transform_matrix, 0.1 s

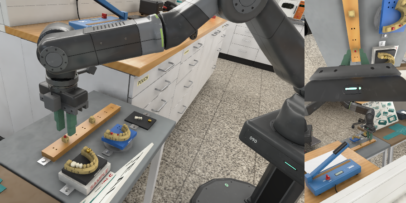R 724 -289 57, 0 0 -100, -52 86 1, 26. Camera 826 195 429, -53 -69 -49, -83 53 14
matrix: -0.855 -0.518 -0.004 0.724 -0.518 0.855 0.004 -0.289 0.001 0.005 -1.000 0.057; gripper: 0.026

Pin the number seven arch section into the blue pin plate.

matrix: -0.854 -0.520 -0.002 0.723 -0.520 0.854 0.004 -0.288 0.000 0.004 -1.000 0.049
